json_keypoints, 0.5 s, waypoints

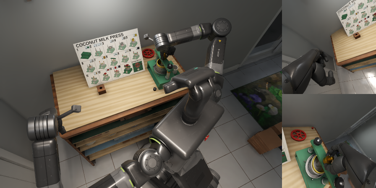R 379 -332 206, 0 0 -100, 13 -99 0, 22, tips 15 30 124, 24 68 125, 7 67 126, -10 42 56, -22 41 51. L 373 369 320, -1 0 -100, -98 18 1, 21, tips 17 -22 107, 17 -72 108, 6 -43 74, -10 -40 66, -22 -39 60. Base. Camera -56 354 977, 37 -41 -83, -73 -69 1
{"right": {"points": [378.4, -332.0, 325.8, 375.8, -311.5, 205.8, 381.3, -353.0, 205.9], "thumb": [15.0, 30.4, 124.1], "index": [24.3, 68.1, 125.1], "middle": [6.7, 66.5, 125.6], "ring": [-10.0, 42.1, 56.0], "little": [-21.8, 41.5, 50.8]}, "left": {"points": [373.6, 369.0, 440.4, 353.0, 372.8, 320.5, 392.9, 365.4, 320.3], "thumb": [16.6, -21.9, 106.8], "index": [16.7, -71.7, 107.8], "middle": [6.2, -43.3, 74.0], "ring": [-10.0, -39.8, 65.9], "little": [-21.6, -38.6, 59.8]}, "base": [0.0, 0.0, 0.000]}

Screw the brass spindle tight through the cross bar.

{"right": {"points": [377.4, -332.1, 326.5, 369.7, -311.4, 206.4, 385.2, -353.9, 206.6], "thumb": [15.2, 29.1, 124.2], "index": [24.3, 70.5, 125.3], "middle": [6.7, 68.9, 125.8], "ring": [-10.5, 41.7, 56.5], "little": [-21.1, 40.7, 51.5]}, "left": {"points": [373.5, 369.0, 440.4, 352.9, 372.8, 320.5, 392.9, 365.4, 320.3], "index": [17.0, -72.0, 107.9], "middle": [6.3, -43.3, 74.1], "ring": [-10.1, -39.8, 65.8], "little": [-21.3, -38.6, 59.9]}}
